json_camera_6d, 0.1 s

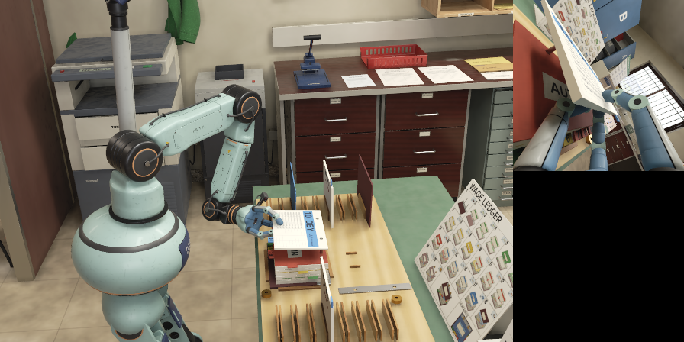R 66 164 1784, 76 16 -63, -60 -19 -78, 1, tips 0 -4 145, 12 7 145, -6 4 142. Base. Camera 1058, -5 -90 -44
{"arm": {"position": [0.066, 0.164, 1.784], "rotation": [0.249, -0.967, 0.050, -0.597, -0.194, -0.778], "gripper": 0.001, "thumb": [0.000, -0.004, 0.145], "index": [0.012, 0.007, 0.145], "middle": [-0.006, 0.004, 0.142]}, "base": [0.000, 0.000, 0.000]}

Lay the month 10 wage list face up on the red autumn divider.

{"arm": {"position": [0.067, 0.171, 1.788], "rotation": [0.248, -0.967, 0.051, -0.596, -0.194, -0.779], "gripper": 0.016, "thumb": [0.000, 0.015, 0.132], "index": [-0.013, -0.010, 0.125], "middle": [0.013, -0.008, 0.127]}, "base": [0.000, 0.000, 0.000]}
